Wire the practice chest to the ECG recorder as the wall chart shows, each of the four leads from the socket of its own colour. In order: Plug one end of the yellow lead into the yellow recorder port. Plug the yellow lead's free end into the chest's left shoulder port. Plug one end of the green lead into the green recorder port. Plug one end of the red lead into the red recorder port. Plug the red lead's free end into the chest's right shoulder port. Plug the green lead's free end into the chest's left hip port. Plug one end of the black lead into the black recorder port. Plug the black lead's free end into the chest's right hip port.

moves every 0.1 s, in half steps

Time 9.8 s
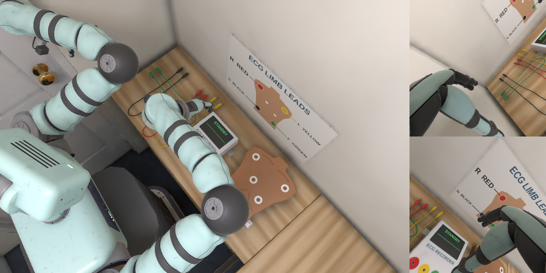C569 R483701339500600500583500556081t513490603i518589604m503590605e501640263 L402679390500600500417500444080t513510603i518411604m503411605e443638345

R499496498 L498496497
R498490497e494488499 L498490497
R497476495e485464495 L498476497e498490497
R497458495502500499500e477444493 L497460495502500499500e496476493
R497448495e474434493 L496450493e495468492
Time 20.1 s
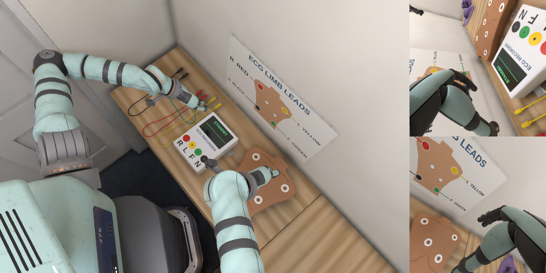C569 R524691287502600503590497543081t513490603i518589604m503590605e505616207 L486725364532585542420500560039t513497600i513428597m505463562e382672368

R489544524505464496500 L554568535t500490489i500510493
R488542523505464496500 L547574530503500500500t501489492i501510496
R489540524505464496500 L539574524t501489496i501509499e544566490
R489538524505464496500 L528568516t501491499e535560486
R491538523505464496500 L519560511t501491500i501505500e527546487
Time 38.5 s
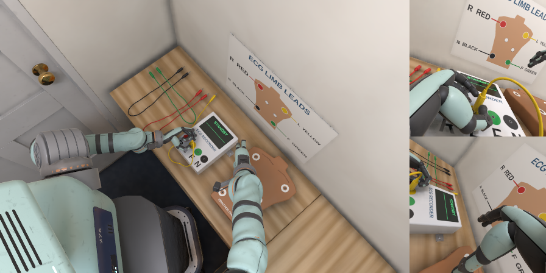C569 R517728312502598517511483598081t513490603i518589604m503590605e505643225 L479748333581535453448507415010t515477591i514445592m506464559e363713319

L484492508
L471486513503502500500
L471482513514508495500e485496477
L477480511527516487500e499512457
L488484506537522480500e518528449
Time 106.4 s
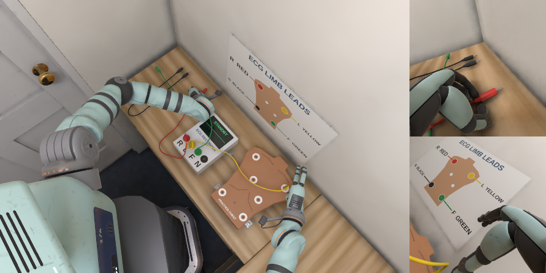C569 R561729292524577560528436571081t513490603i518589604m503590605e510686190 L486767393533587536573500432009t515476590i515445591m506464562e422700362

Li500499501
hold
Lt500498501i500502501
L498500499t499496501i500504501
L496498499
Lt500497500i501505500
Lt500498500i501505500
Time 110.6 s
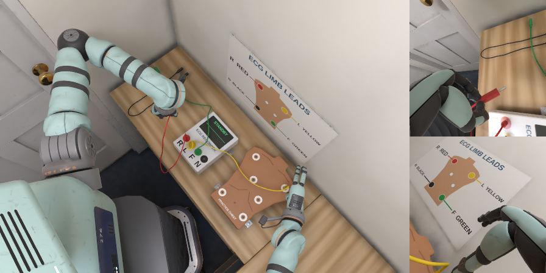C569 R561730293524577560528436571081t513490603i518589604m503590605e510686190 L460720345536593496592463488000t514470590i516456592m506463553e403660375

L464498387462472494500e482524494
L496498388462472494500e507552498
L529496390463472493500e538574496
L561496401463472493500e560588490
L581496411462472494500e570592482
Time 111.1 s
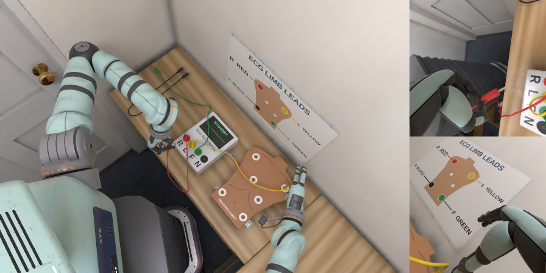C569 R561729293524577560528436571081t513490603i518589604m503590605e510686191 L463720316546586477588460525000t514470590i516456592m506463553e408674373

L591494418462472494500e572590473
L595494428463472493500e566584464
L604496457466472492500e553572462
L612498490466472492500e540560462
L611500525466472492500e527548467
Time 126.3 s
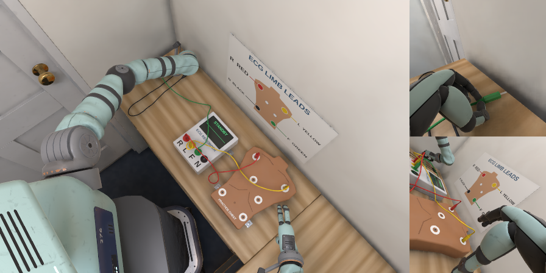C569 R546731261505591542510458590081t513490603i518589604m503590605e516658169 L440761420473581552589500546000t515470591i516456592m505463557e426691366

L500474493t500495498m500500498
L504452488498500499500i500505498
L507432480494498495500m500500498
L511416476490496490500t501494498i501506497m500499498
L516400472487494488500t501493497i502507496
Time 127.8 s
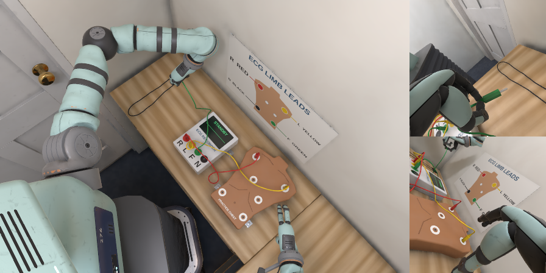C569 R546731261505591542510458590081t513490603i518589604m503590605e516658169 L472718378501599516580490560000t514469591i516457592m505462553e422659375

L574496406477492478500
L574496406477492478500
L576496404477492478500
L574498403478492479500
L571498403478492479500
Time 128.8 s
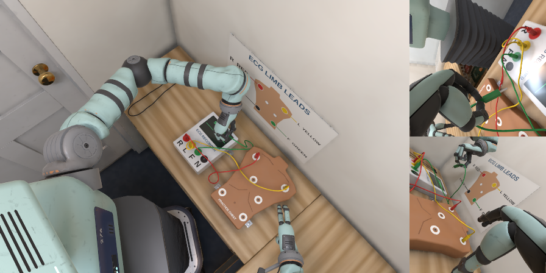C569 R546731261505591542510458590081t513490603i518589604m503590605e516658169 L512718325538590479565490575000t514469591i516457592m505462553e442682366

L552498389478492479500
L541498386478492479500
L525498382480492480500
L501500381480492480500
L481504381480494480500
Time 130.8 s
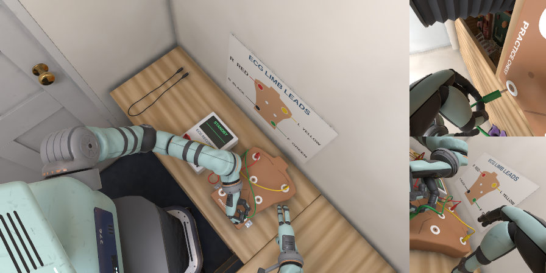C569 R546731261505591542510458590081t513490603i518589604m503590605e516658169 L522742266569559458553500585000t514470591i516456592m505462553e439722330

L499498502
hold
hold
hold
L498502499492500494500
L498506496487500488500
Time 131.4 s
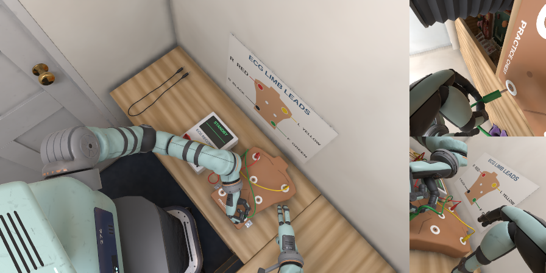C569 R546731261505591542510458590081t513490603i518589604m503590605e516658169 L523743266570556456553501585000t514470591i516456592m505462553e438723329

L498508496492498491500
L497508498
L497508500
L497508500
L496508502
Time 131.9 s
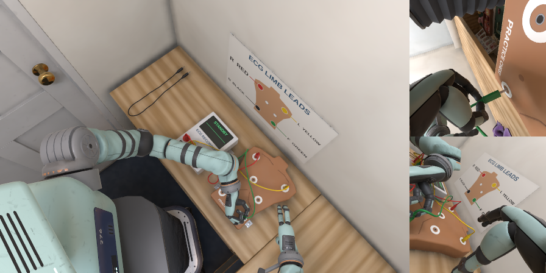C569 R546731261505591542510458590081t513490603i518589604m503590605e516658169 L522745266572552454552502585000t513470591i516456592m505462553e436724327

L496510502t502494497
Lt502493496i501507496
Lt503492496i502508496
L499508504t503491496i502509495
Lt503490495
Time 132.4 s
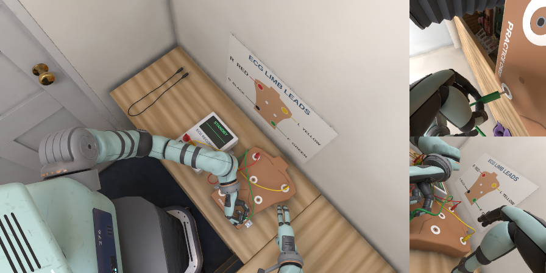C569 R546731261505591542510457590081t513490603i518589604m503590605e516658169 L522745266572552454552502585000t513469590i516456592m505462553e436724327

Li502510494
L497498500
L497490500
L502488501495500506500
L503492502493500512500t502493496i501507496
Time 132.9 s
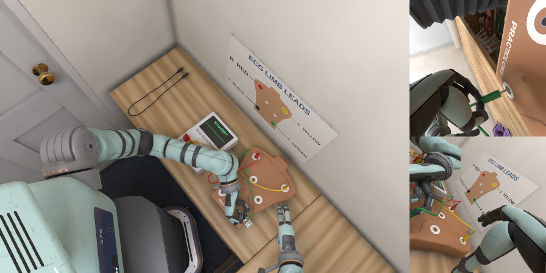C569 R546731261505591542510458590081t513490603i518589604m503590605e516658169 L522744266571553454552505585000t514469591i516457591m505462553e436724328

L502498501496502509500t502495498i501505498
L498500499
L498504499
L497508500
L496508502
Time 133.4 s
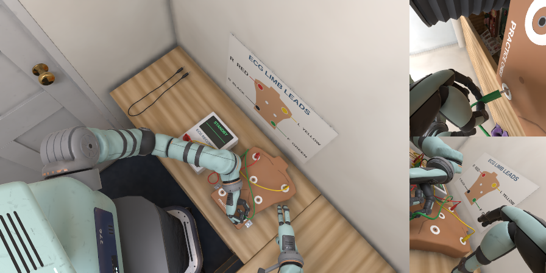C569 R546731261505591542510458590081t513490603i518589604m503590605e516658169 L523746266568555452552509585000t514470591i518456592m505462553e438724327

L496508502t501494497i499506496
L496504502i499505497
Lt501495498
hold
hold
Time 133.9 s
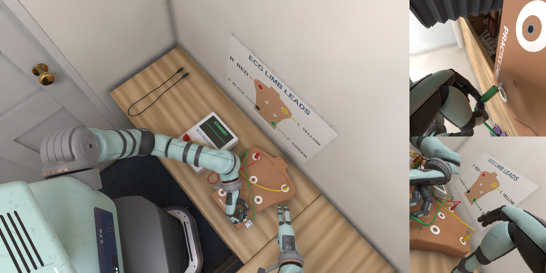C569 R546731261505591542510458590081t513490603i518589604m503590605e516658169 L522747266568555452552508585000t514469591i516456592m505462553e437724327

L498492499
L497486500
L497482500m500500501
L498484499
L498490499
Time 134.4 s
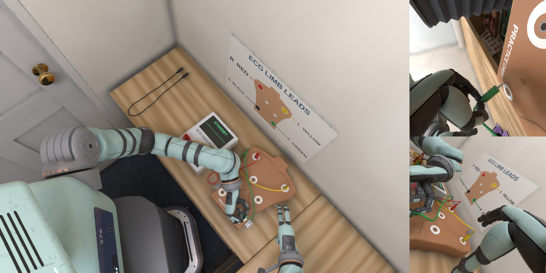C569 R546731261505591542510458590081t513490603i518589604m503590605e516658169 L522744267569555452552508585000t514469591i516456592m505462553e437723328

L498494499m500500501
hold
hold
L501498498496500492500
L504498495491500481500
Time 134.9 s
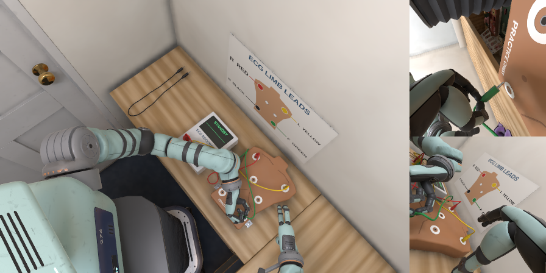C569 R546731261505591542510458590081t513490603i518589604m503590605e516658169 L523744266571551451553508585000t514469591i516456592m505462554e437724328

L505498494489500477500
L505500494491502478500
L505498494491502478500
L504500495491500478500
L501498498495500486500
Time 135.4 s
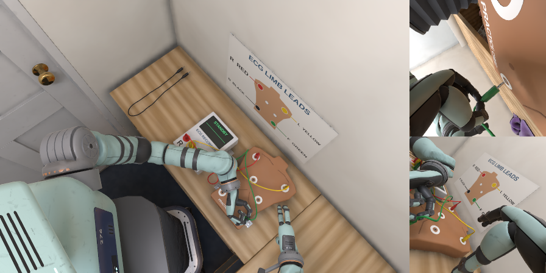C569 R546731261505591542510458590081t513490603i518589604m503590605e516658169 L525744265579532447555505584000t514469591i516456592m505462554e433727321

L498498499498500496500
L498498499
hold
hold
L497500500
L497502500
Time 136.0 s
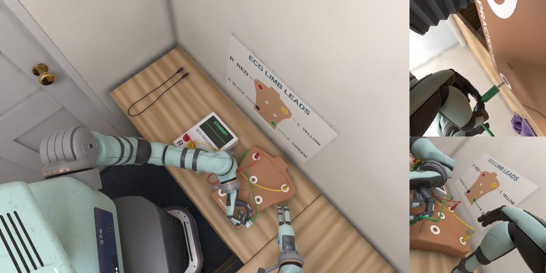C569 R546731261505591542510458590081t513490603i518589604m503590605e516658169 L525744264579531447555505584000t514469591i516456592m505462554e433727321

L497502500
L497504500
L496502502
L492500504502500501500
L491500506504500505500
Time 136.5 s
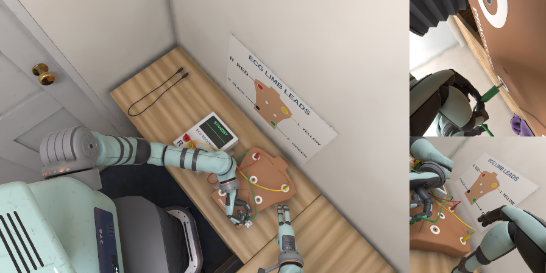C569 R546731261505591542510458590081t513490603i518589604m503590605e516658169 L524745265579532447555505584000t514469591i516456592m505462554e432728321

L492500504505500506500
Lt502494497
L497500500502500501500i501506496m500500499
Lt502493496i501507495
Lt502492496i502508495
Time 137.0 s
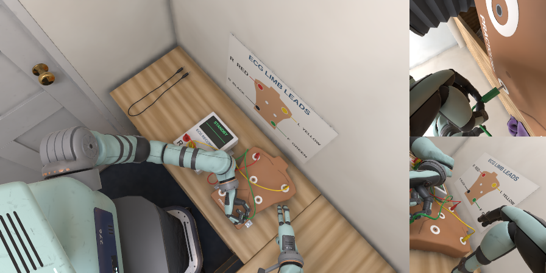C569 R546731261505591542510458590081t513490603i518589604m503590605e516658169 L523746266578535448554504584000t513469591i516456592m505462553e432727322

Lt502491496
L494500501503500502500
L493500502505500506500
L494500501509498512500i502509494
L496502502512498514500
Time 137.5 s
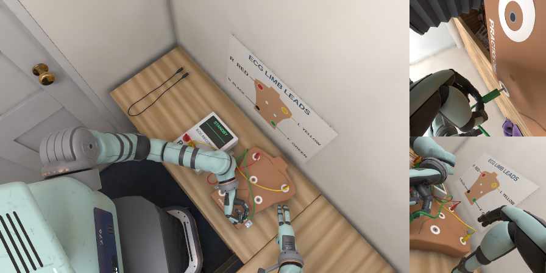C569 R546731261505591542510458590081t513490603i518589604m503590605e516658169 L522746266576542451553503584000t513469591i516456592m505463553e433726324

L497502500514498515500
L497500500514498518500
L498500499514500518500t503492496i502508495
L500500500512500514500t503491495
L498500499507500508500i502509494
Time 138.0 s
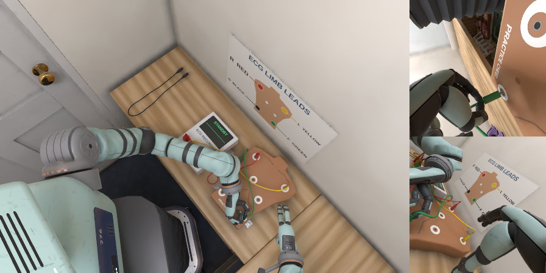C569 R546731261505591542510458590081t513490603i518589604m503590605e516658169 L522747266569558457552500585000t513470591i516456593m505463553e438723328

L497500500503500502500
hold
hold
hold
L498498499
L498496499t502494497i501505496m500500502
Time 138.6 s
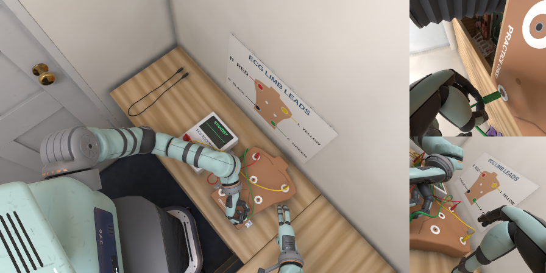C569 R546731261505591542510458590081t513490603i518589604m503590605e516658169 L522747266569559458552500585000t513470591i516456593m505463553e438723329

Lt502501498i500496498m500502504
L497494500t501505500i499491499m500501508
Lt501507500i499490499
Li499492501
L498498499t500503500i500497500m500500502
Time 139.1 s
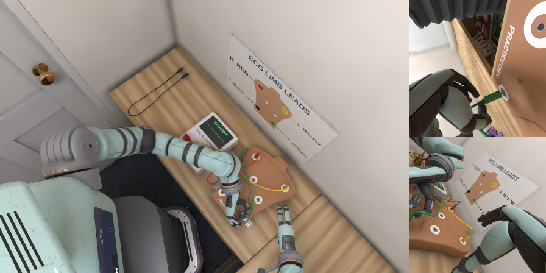C569 R546731261505591542510458590081t513490603i518589604m503590605e516658169 L522746266569559458552500585008t515476590i515446591m505464561e438723329

Lm500500501
hold
hold
L500498500
L502498501
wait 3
Lt500495500i500504500
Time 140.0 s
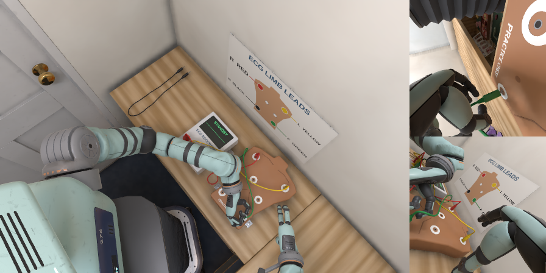C569 R546731261505591542510458590081t513490603i518589604m503590605e516658169 L523747266569559458552500585009t515476590i515445591m505464562e439723329

hold
Li500505500
L499498502i500505500
Li501505500
Lt500499500i501505500
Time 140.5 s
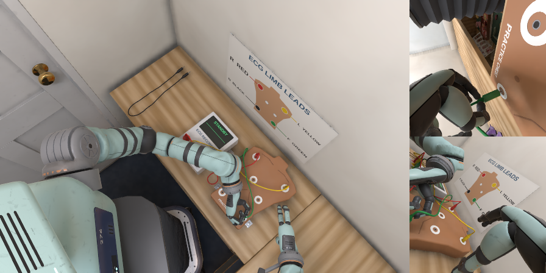C569 R546731261505591542510458590081t513490603i518589604m503590605e516658169 L523747267569559458552500585000t515471590i515452592m505464562e439722329

L498496499t500497500i501505500
Lt500496500i500504500
Lt500500499i500501499
Lt500496498i500504498m500500499
Lt501493496i502507496m500500497
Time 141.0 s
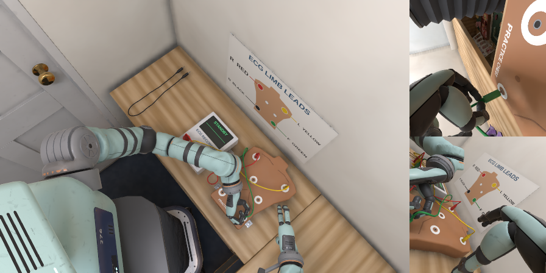C569 R546731261505591542510458590081t513490603i518589604m503590605e516658169 L523747266569559458552500585000t515470591i516455592m505464562e439722329

hold
Li501507496m500500497
Lm500500497
hold
Lt500495498i500505497m500500497
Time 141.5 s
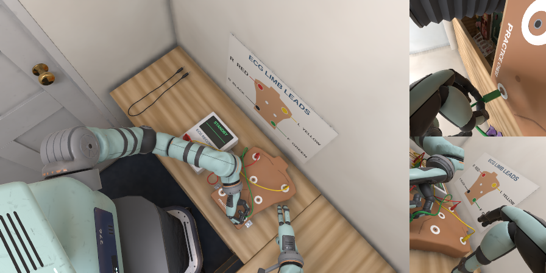C569 R546731261505591542510458590081t513490603i518589604m503590605e516658169 L523747266569559458552500585000t515469590i516456592m505464557e439722329

Li501505497
Lm500500497
hold
L497498500
L497500500m500499499
L496502502
Lt501494497i501506496
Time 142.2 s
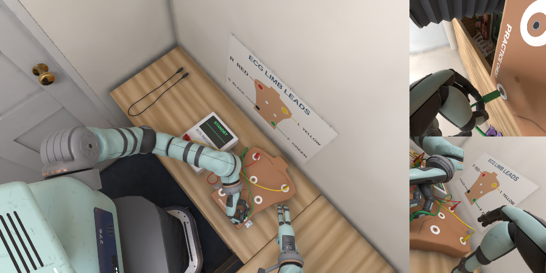C569 R546731261505591542510458590081t513490603i518589604m503590605e516658169 L523747267569559458552500585000t514469590i516455592m506463553e438723329

hold
Lt501493497i501507496
hold
hold
hold
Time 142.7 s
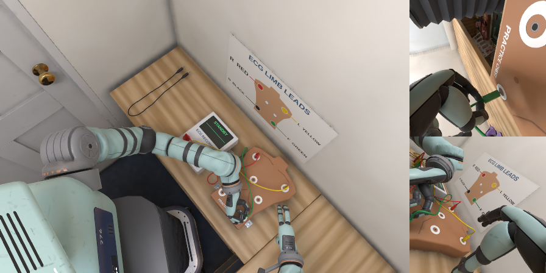C569 R546731261505591542510458590081t513490603i518589604m503590605e516658169 L522747267569559458552500585000t514469590i516455592m506463553e438723329

hold
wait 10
L497500500
L496502499t502491496i502510494
L497506500t502490495i502510493
L499510502i502511493
